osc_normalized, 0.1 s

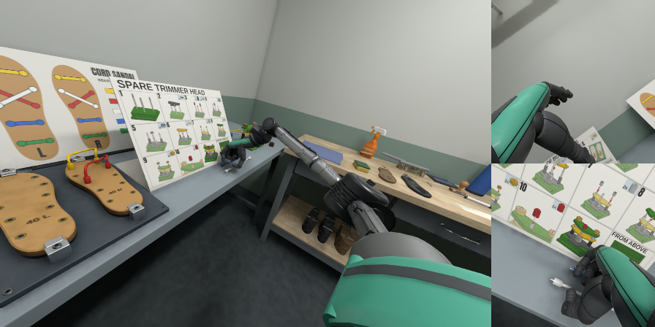R 620 -471 19, -7 23 -97, 96 26 0, 10, tips 17 29 106, 17 65 107, 6 43 74, -10 40 66, -21 39 59. L 474 236 454, 76 1 -66, -66 0 -76, 96, tips 15 12 123, 21 -106 124, 4 -106 125, -13 -107 122, -28 -104 102. Base. Head -46 13. Camera 208 -67 323, 58 -69 -43, -68 -70 22

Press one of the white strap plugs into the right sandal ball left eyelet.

[-0.013, 0.024, -0.031, -0.002, 0.001, 0.026, 0.84, 0.006, 0.003, -0.006, 0.008, -0.018, -0.005, 0.000, 0.000, -0.007, 0.000, 0.000, 0.000, -0.002, -0.001, -0.006, 0.000, 0.000, 0.000, 0.000, 0.000, 0.000, -1.00, 0.000, 0.000, 0.000, 0.000, 0.000, 0.000, 0.000, 0.000, 0.000, 0.000, 0.000, 0.000, 0.000, 0.000, 0.000, 0.000, 0.000, 0.000, 0.000, 0.000]
